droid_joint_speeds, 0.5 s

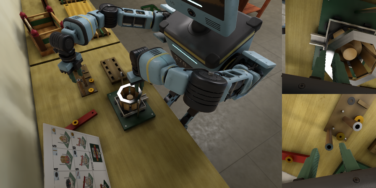R joints 130 31 -98 63 100 -92 -93, 640 -258 978, 0 0 -100, -82 -58 0, 42. L joints 141 6 -105 104 -71 73 -4, 397 -41 948, 0 0 -100, 99 -11 0, 14. Torso joints 385. Base. Camera 687 383 1566, -36 -50 -79, -83 55 3

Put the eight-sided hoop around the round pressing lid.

[0.00, 0.00, 0.00, 0.00, 0.00, 0.00, 0.00, 0.62, 0.00, 0.00, 0.00, 0.00, 0.00, 0.00, 0.00, 0.78, 0.000, 0.000, 0.000, 0.000]
